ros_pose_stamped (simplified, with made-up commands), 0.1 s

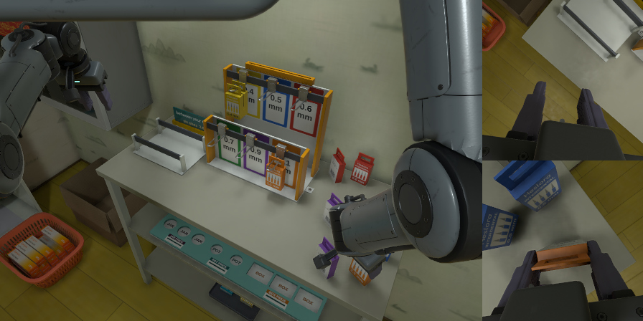R 84 -380 67, 22 -34 -92, -85 -53 -1, 58. L 366 270 322, 34 0 -94, 0 -100 0, 40. Base. Camera -356 -109 753, 76 2 -65, 2 -100 -1
right_pose: {position: {x: 0.0836, y: -0.3800, z: 0.0666}, orientation: {x: 0.855, y: -0.475, z: 0.182, w: 0.097}}
right_gripper: {position: 0.0583}
left_pose: {position: {x: 0.3661, y: 0.2705, z: 0.3220}, orientation: {x: 0.985, y: 0.000, z: 0.174, w: 0.001}}
left_gripper: {position: 0.0401}
base: {forward: 0.0000, left: 0.0000, turn_left: 0.000}

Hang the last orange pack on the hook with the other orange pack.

right_pose: {position: {x: 0.0830, y: -0.3802, z: 0.0669}, orientation: {x: 0.856, y: -0.475, z: 0.179, w: 0.100}}
right_gripper: {position: 0.0553}
left_pose: {position: {x: 0.3660, y: 0.2708, z: 0.3220}, orientation: {x: 0.985, y: 0.000, z: 0.174, w: 0.001}}
base: {forward: 0.0001, left: 0.0001, turn_left: 0.000}
